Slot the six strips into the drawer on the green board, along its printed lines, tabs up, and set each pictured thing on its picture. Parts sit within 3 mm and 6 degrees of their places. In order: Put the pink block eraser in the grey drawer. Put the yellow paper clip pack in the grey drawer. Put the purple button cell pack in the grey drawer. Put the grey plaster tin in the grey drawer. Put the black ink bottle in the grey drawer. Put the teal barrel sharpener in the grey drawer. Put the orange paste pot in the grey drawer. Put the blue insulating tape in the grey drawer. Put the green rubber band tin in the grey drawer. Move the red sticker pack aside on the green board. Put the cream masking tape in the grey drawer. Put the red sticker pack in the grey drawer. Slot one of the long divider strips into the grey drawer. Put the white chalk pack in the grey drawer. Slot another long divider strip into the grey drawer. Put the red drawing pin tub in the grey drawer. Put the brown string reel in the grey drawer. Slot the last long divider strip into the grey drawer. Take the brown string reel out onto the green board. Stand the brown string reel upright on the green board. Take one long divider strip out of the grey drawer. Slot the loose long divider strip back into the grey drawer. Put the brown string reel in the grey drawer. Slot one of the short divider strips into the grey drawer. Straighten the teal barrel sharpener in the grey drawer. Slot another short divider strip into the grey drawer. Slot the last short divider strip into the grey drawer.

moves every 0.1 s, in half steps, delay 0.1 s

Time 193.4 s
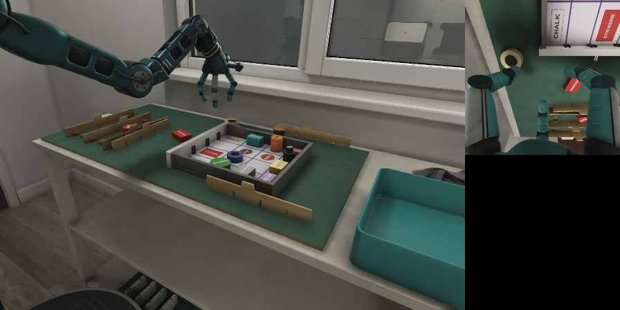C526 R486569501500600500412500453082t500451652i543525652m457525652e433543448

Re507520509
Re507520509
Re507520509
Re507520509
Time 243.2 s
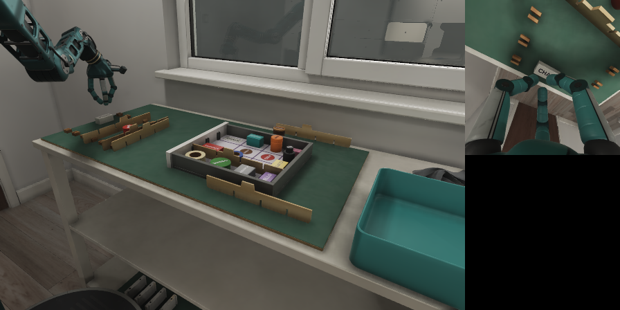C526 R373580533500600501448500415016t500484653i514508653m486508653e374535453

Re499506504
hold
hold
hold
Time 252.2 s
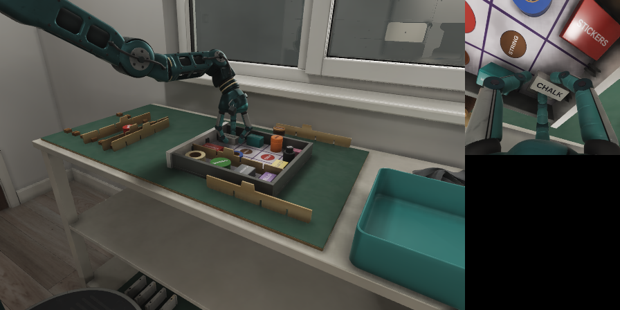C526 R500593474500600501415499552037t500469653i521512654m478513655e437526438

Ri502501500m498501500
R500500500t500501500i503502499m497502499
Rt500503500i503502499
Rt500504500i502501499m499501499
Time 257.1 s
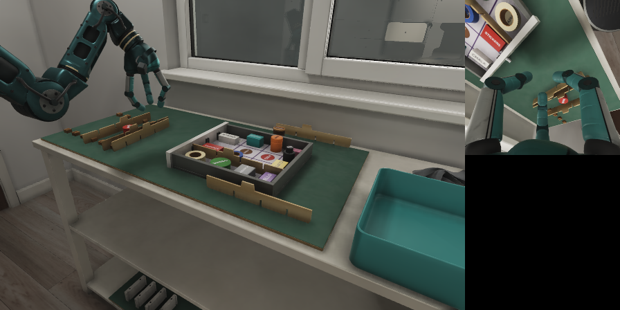C526 R444559445509599511404505528041t500471653i525514652m475514653e394545402

B459503427
B462503432
B467502439
R500500502 B472502450
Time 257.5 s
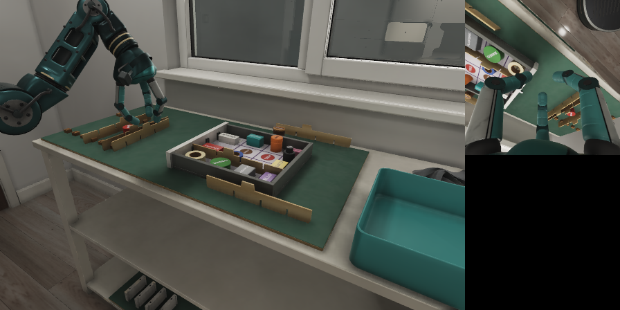C526 R447559418511599509412505547041t500471653i525514652m475514653e389545385

B477501459
R501502504 B483501470
B490501482
B497501491
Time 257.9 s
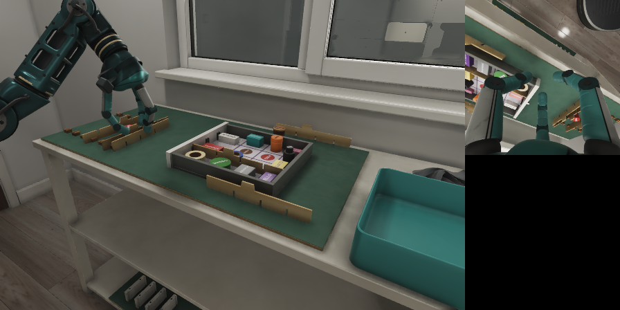C526 R446559405511599508416505555041t500471653i525514652m475514653e386545378

R502502502 B506501489
B518500476
B529500458
R508504499 B539499443
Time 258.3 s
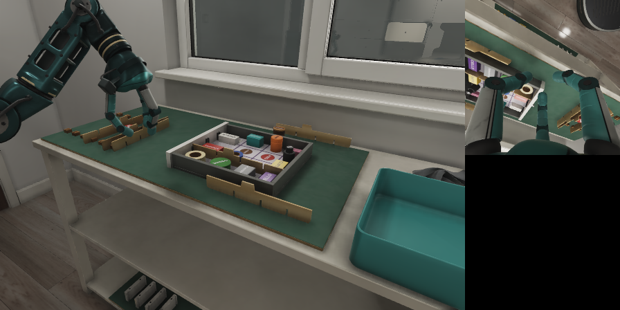C526 R454559400512599507419506559041t500471653i525514652m475514653e393545375

R508504497 B546498432
B552497424
R501500496 B556496420
B557496418
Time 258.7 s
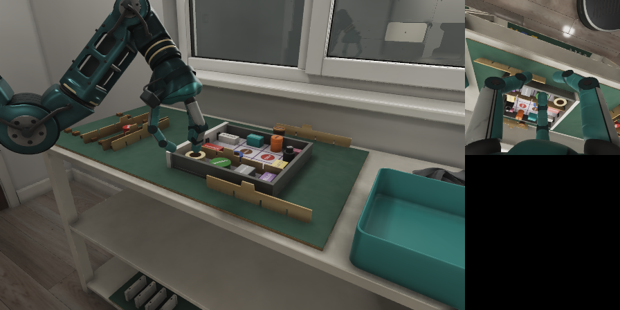C526 R485559376513599504432506573041t500471653i525514652m475514653e420545364

R502500498 B555496421
B551496427
B545497436
B537497448
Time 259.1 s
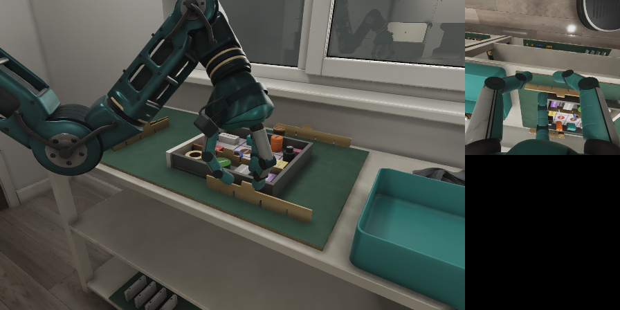C526 R511560345513599502449505586041t500471653i525514652m475514653e444545347

B526498462
R496496503 B515499479
R495496505 B506499496
R495496507 B504499510
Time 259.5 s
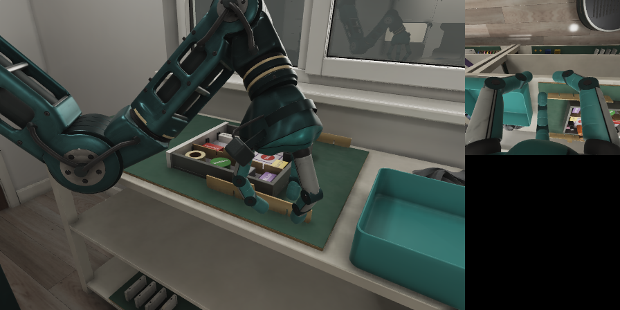C526 R518559333513599501455505589041t500471653i525514652m475514653e452545340

B506499521
B511499533
R504504501 B515499543
B519500554
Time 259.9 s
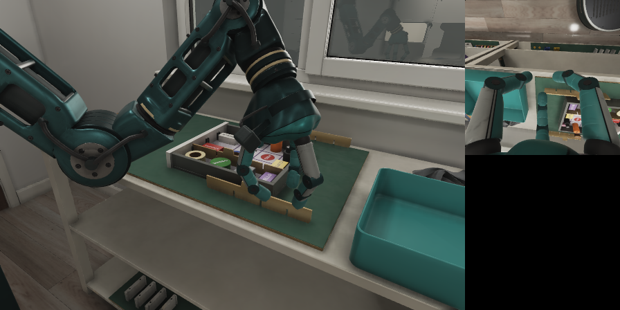C526 R521559343514599502449505586041t500471653i525514652m475514653e455545345

B521500563
B524501571
B526501577
R500500502500498500500 B528501582
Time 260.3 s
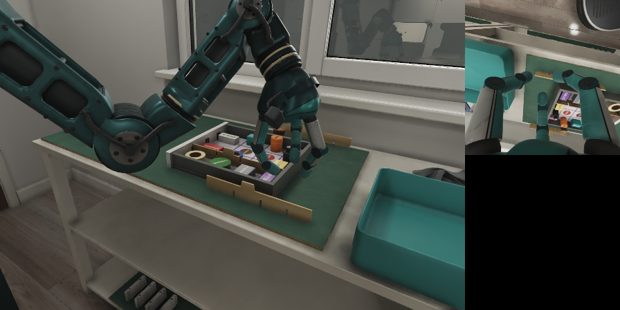C526 R527559368513599504434505575041t500471653i525514652m475514653e461545357

B529502586
B530502590
B531502590
B530502588
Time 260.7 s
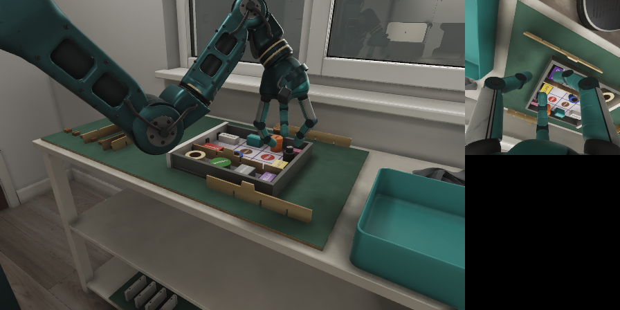C526 R527559399511599507418505556041t500471653i525514652m475514653e466545373

B529502586
B527502581
B525502574
B522502566
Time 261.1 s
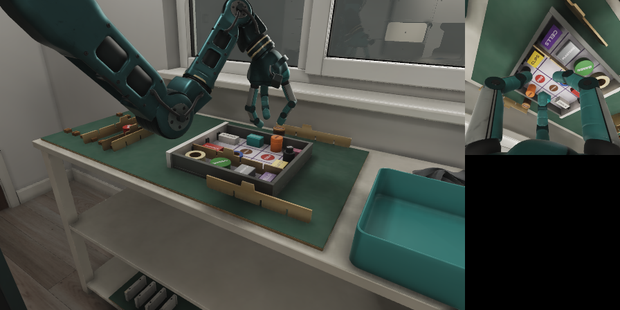C526 R521559428509599510407505537041t500471653i525514652m475514653e467545389

B520501557
R500498498 B516501546
R502498498 B513501536
B508501524
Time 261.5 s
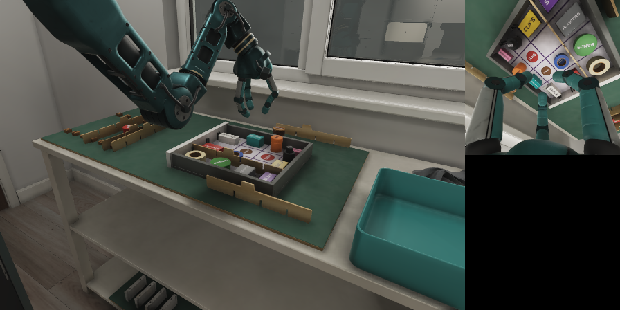C526 R513559447508599511403505522041t500471653i525514652m475514653e465545399

R500500498 B504500511
R501500496500502500500
hold
hold
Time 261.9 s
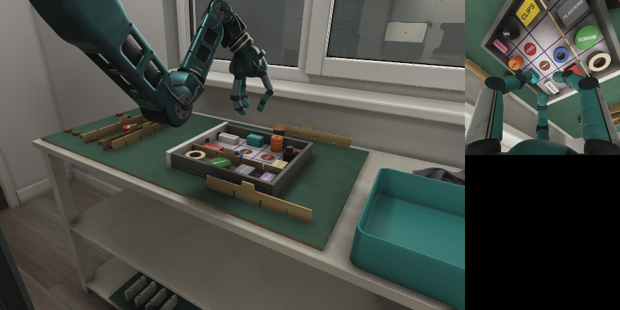C526 R512559447508599511403505522041t500471653i525514652m475514653e465545400

R500500502
hold
hold
hold
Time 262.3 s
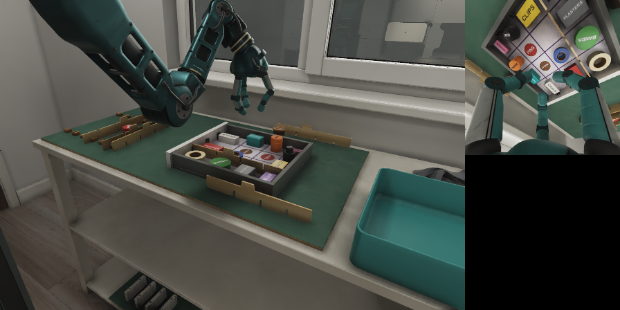C526 R512559448508599511403505522041t500471653i525514652m475514653e465545400

R493502507500498500500t500502500i499500500m502499500
R485510518500494500500t500507500i494497500m507496500
R471530537500488500500t500513500i490494500m511493500
R459554551500484498500t500512500i490494500m511494500
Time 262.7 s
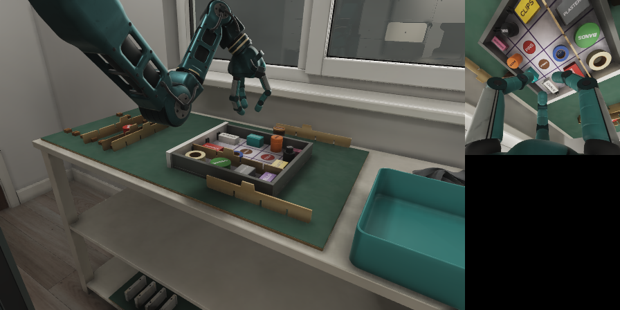C526 R509562451507599511402505518028t500478653i520512653m481511653e463545401

R450574556500482498500t500506500i495497500m506497499
R447580554500482498500t500503500i495497500m503498499
R444570555500480500500t500504498i496497498m506497497
R443556553502480500500t500501500i498499500m501499500
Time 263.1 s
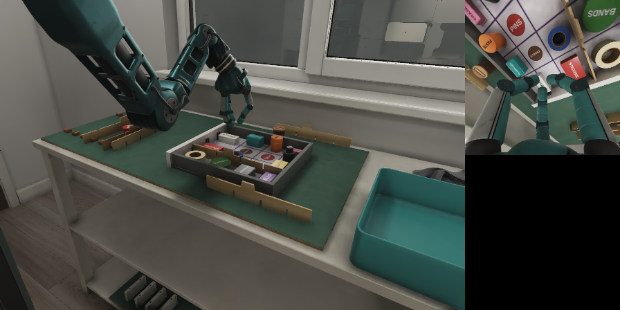C526 R499577463507599511400506505012t500486652i513507652m488507652e456548401

R457540539502486500500
R477528520
R493514507502498500500
hold
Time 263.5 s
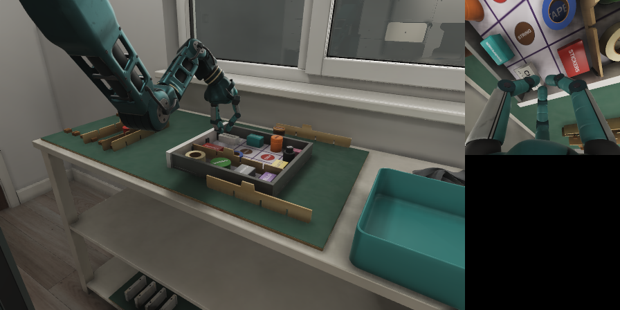C526 R493583468507599512400507499012t500486653i513507653m488507652e453548401

hold
R500500498500500500500
hold
R500510500
R502520500
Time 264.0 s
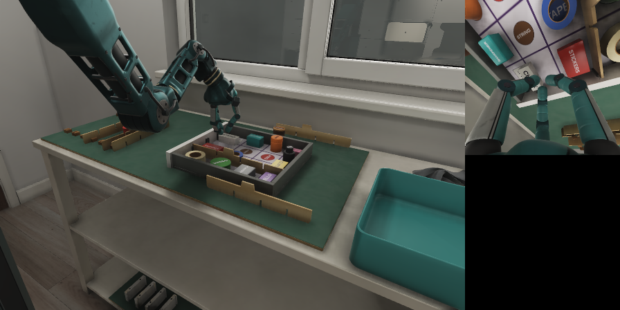C526 R492583468507599512400507498012t500486653i513507653m488507652e453548400

R502534498
R502540498
R503536506
R506526511
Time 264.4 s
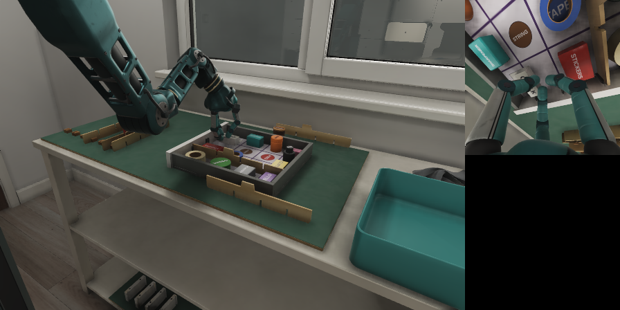C526 R493590468506599512400507499012t500486653i513507653m488507652e453549399

R511512517
R513504518
R513498522
R511498521
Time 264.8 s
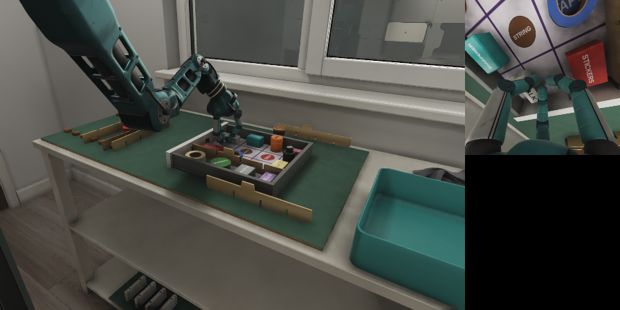C526 R495593472506599512400507498012t500486653i513507653m488507652e454547402

R511500517
R508500513
R505500509
hold
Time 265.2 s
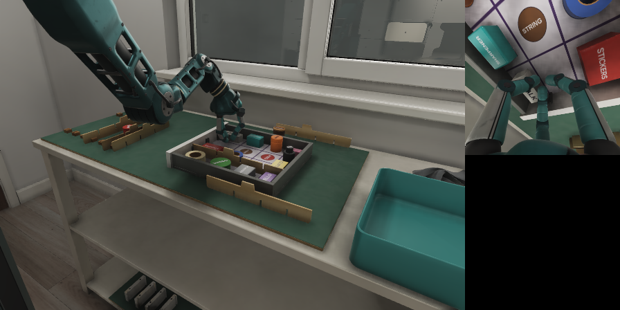C526 R497593475506599512400507499012t500486653i513507653m488507652e455545405

R497496496
R494488489
R492470487
R495452491
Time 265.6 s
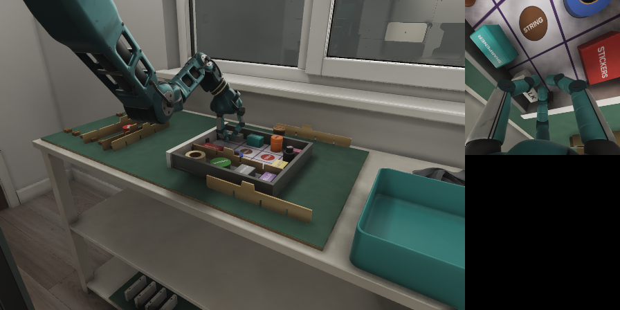C526 R496591474507599512400507499012t500486653i513507653m488507652e455546404

R495454495
R497468496
R498484498
hold
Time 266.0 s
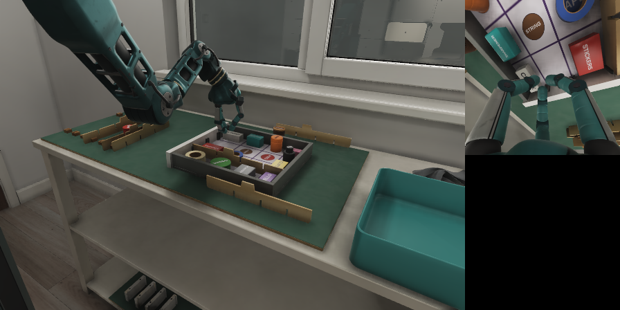C526 R495583472507599513400507499012t500486653i513507653m488507652e455545404

hold
hold
R495492505498496500500t500498500i502501500m497501500
R481486511498488500500
R453482523498472498500
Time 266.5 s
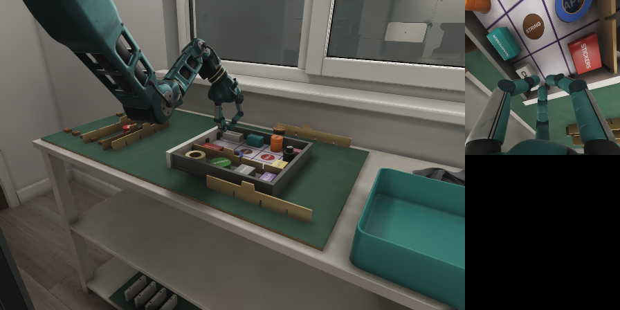C526 R495582473506599512400507497014t500485653i514508653m487507652e454545405

R424482536496456499500
R405486543494446499500
R397490542494442499500
R393496538494442499500
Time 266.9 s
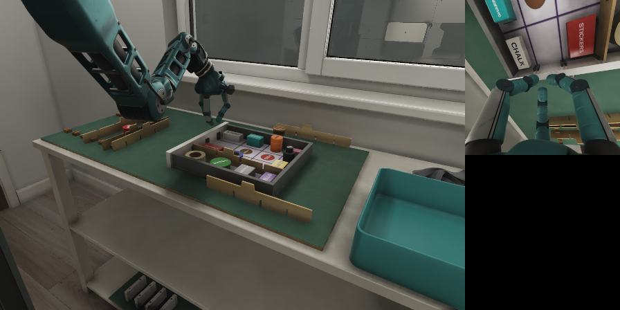C526 R479579480504599510406507466016t500484653i515508653m486508652e448544407

R392498532494442499500
R391496527494442499500
R390492523496440501500
R390488519496442501500
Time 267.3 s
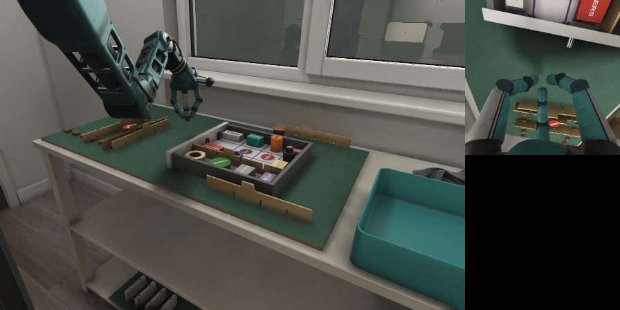C526 R456578486502600506428506430016t500484653i515508653m486508652e439544408

R389486515496442501500
R388486509494442501500
R389486504494442501500
R393490500494444501500
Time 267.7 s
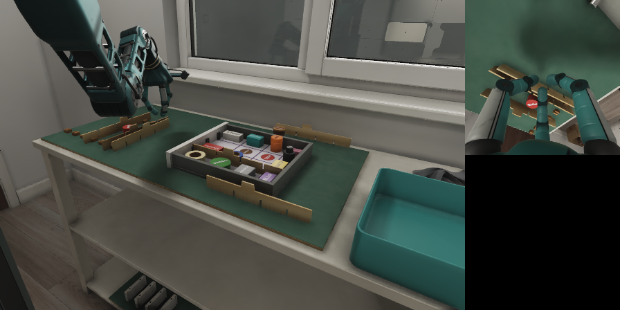C526 R430575489500600502468502405016t500484653i515508653m486508652e432542410

R400494495496448501500
R426496495498462500500
R455496497498478500500
R482498499
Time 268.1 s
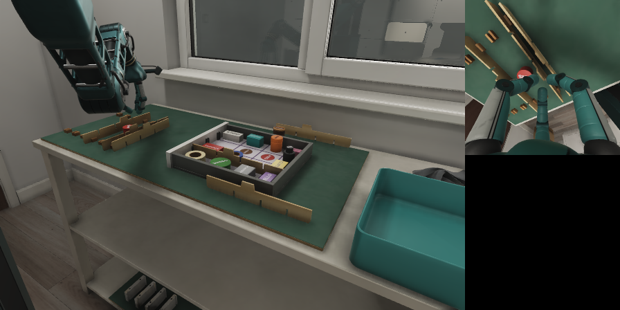C526 R415574488501600500495500400016t500484653i515508653m486508652e426541410

R496500499500498502500
hold
hold
R500506500500500500500t500497500i502501500m498501500
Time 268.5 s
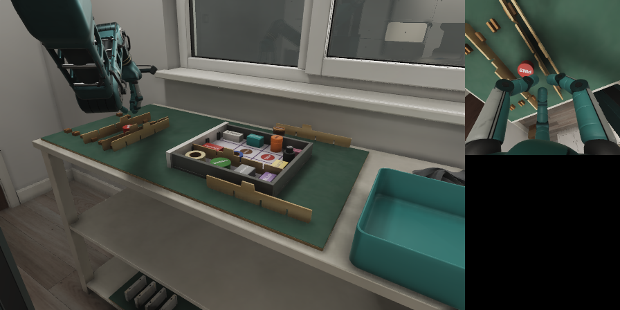C526 R414574487500600500496500400016t500484653i515508653m486508652e426541410

R498516500
R496530503i502501500m498501500
R496540503
R498546500
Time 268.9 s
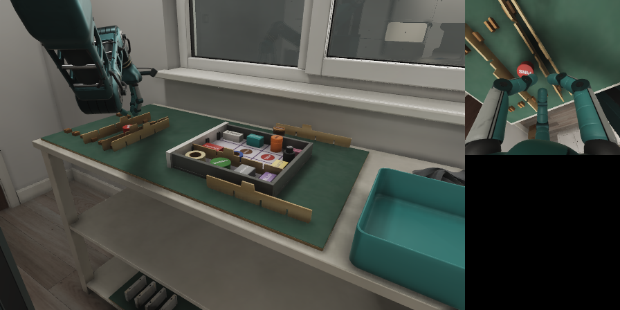C526 R413578488500600500497500400021t500481653i516510653m484509652e426542409

R500546500
R500538500
R500530500
R500520500
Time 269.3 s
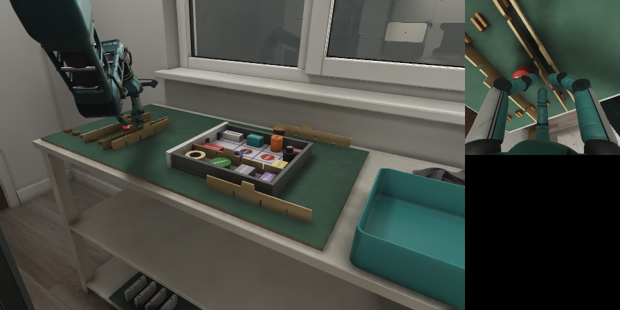C526 R413587488500600500497500400022t500481653i517510653m483510652e427544407

R500512500
R500506500
hold
hold
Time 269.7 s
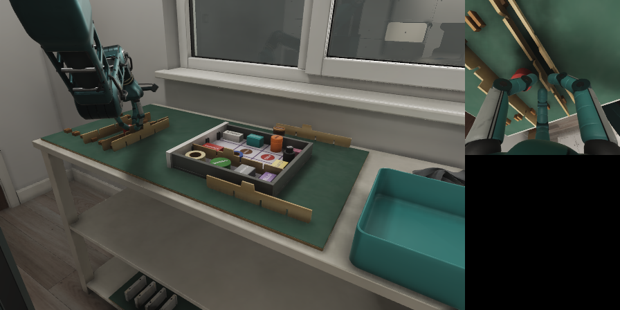C526 R413589488500600500497500400022t500481653i517510653m483510652e427544407

hold
Rt500506500i495497500m504498500
hold
Rt500506500i495497500m504497500
Rt500506500i495497500m505497500
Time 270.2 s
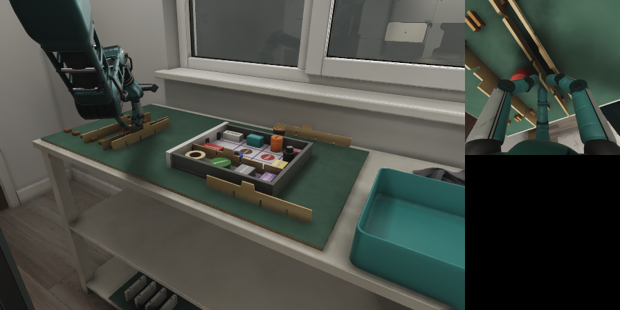C526 R413589488500600500497500400012t500487653i512507653m487508653e427544407

Rt500506500i495497500
Rt500506500i499499500m505497500
Rt500506499m505497500
Rm505497500
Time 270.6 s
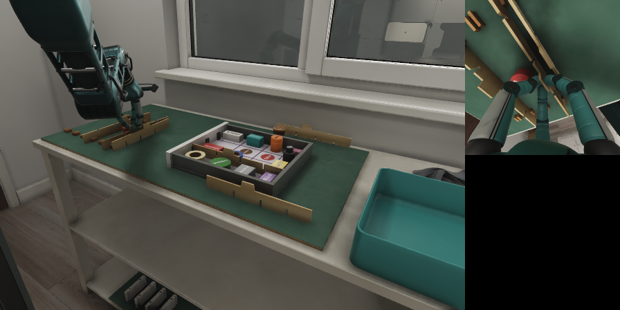C526 R413589488500600500497500400004t500492654i512507654m492505653e427544407

Rt500506497i492495496m505497497
Rt500514492i481489489m515492489
Rt500521487i473484481m523487481
Rt500522485i471483478m525486479
R500496500m524486480
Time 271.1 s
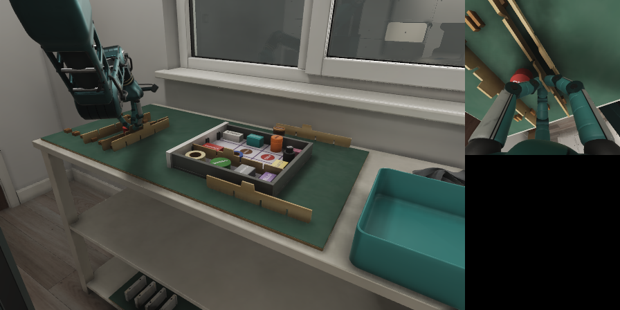C526 R413589488500600500497500400000t500494652i510506653m494503651e427544407

R500490500
R500478500
R500462500
R504440501
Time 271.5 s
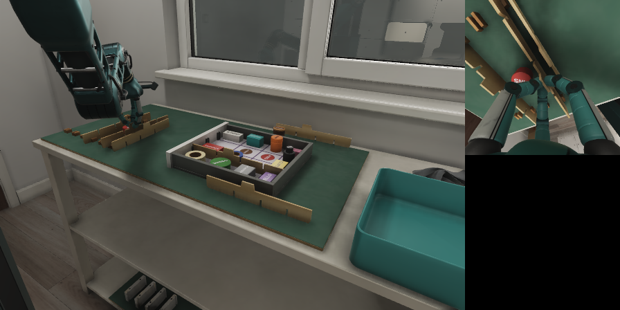C526 R413585488500600500497500400000t500494652i510506653m494503651e426543408

R510420502502504500500
R537426505500516500500
R574454507500532500500
R605480511498542500500
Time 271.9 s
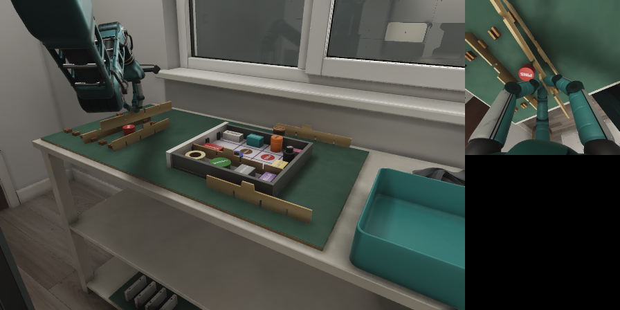C526 R421572489500600501486501401000t500494652i510506653m494503651e428541411

R615494509498546500500
R616498503500548500500
R613500497500548500500
R612500491500548500500
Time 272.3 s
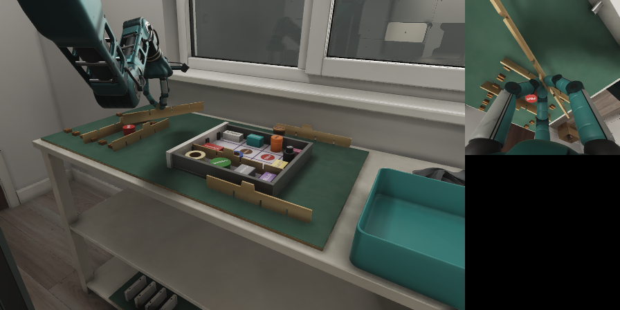C526 R444571490499600500454500411000t500494652i510506653m494503651e437539413

R614498489500548498500
R613500483500548498500
R612500479500546498500
R611500473500546500500
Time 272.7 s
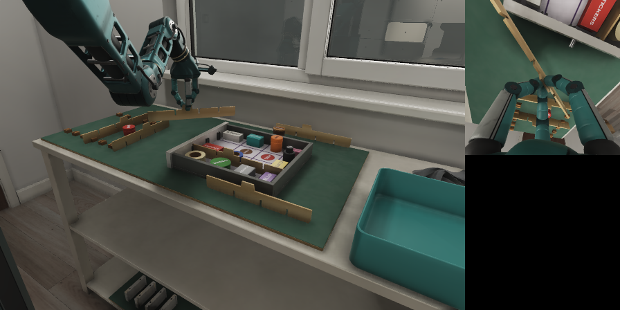C526 R467571487500600500427500432000t500494652i510506653m494503651e447538414

R609500470500548500500
R608500464500548500500
R607500460500548498500
R605500456500548498500
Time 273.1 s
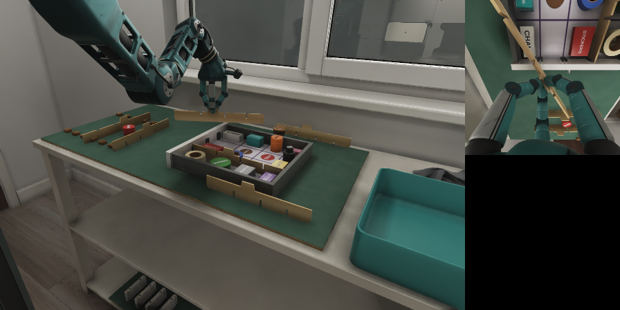C526 R490571480499600501408500460000t500494652i510506653m494503651e456537413

R602500452500546500500
R597502447500546500500
R593506446498544500500
R572512455498536498500
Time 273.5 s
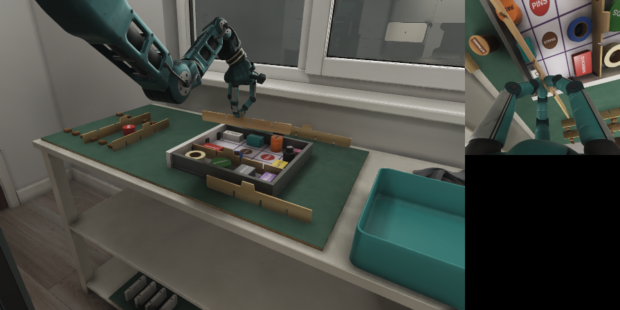C526 R510572470499600501400499492000t500494652i510506653m494503651e466535411

R546514471500522498500
R520512485500510500500
R505506495500504500500
R500502500
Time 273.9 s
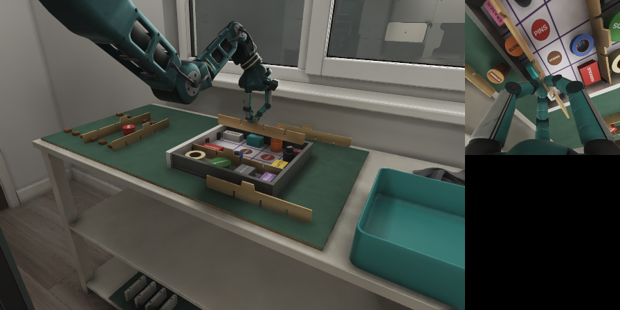C526 R516574466499600501400499503000t500494652i510506653m494503651e469535410

hold
hold
R500502498491498497500
R498504498487498494500
